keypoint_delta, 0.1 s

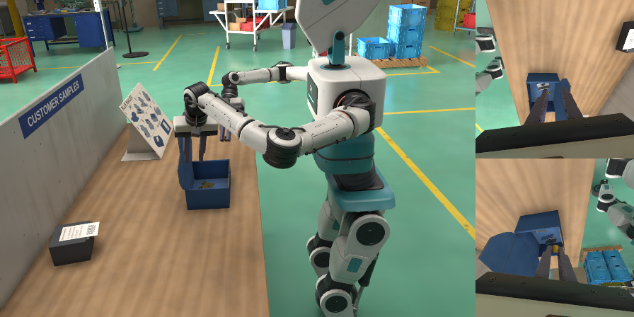R -90 644 1541, -13 73 -67, 95 -10 -29, 17. L -177 572 1216, -17 92 35, -97 -9 -23, 34. Base. Camera 820, -3 43 90, 100 6 0

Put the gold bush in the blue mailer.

R471514462537498492508504509 L480504505498496510500501499 B500500500
